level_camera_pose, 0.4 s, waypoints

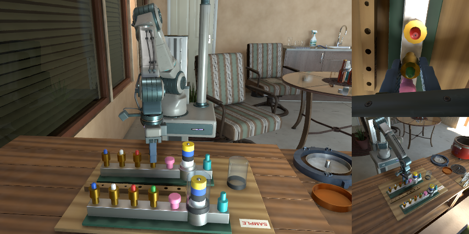R -74 415 756, 0 100 0, -15 0 99, 27. Base. Camera 1308, 0 34 94, 100 0 0
R482604439500600500485500599027 B500500500

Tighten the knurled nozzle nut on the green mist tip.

R482604439500600499567500574017
